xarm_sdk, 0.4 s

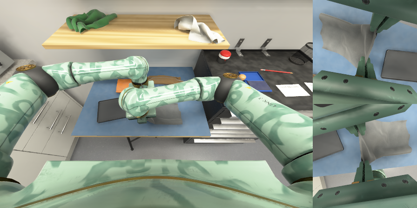R 339 55 923, 21 -3 -98, 10 -99 5, 3. L 430 58 922, -5 -7 -100, -9 99 -6, 3. Base. Head 0 58. Camera 127 0 1381, 53 0 -85, 0 -100 0
right.set_servo_cartesian([338.7, 55.1, 922.8, 176.9, -11.7, 6.3])
right.set_gripper_position(22)
left.set_servo_cartesian([429.8, 57.7, 922.0, -176.5, -3.3, -175.0])
left.set_gripper_position(25)
base.move(0.0, 0.0, 0.0)
head.move(-0.1, 58.0)

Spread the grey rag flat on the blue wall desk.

right.set_servo_cartesian([336.1, 23.9, 966.1, 174.9, -10.9, 11.3])
right.set_gripper_position(43)
left.set_servo_cartesian([425.5, 35.2, 966.8, -175.1, -3.0, -170.3])
left.set_gripper_position(47)
